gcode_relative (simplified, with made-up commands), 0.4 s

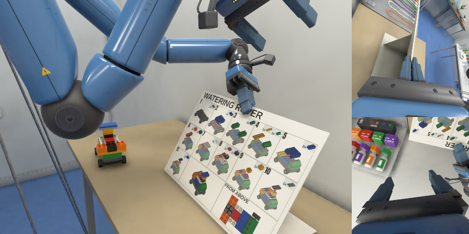R 551 -249 456, 81 -6 -58, -25 86 -44, 94. L 609 -95 257, -19 -76 -63, -85 -20 49, 7. Base. Camera 225 -654 449, 29 90 -32, 95 -30 3

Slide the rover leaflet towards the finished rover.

T2 G91 G1 X-10.1 Y37.2 Z8.2 A-0.1 B0.2 C0.6 S0.4
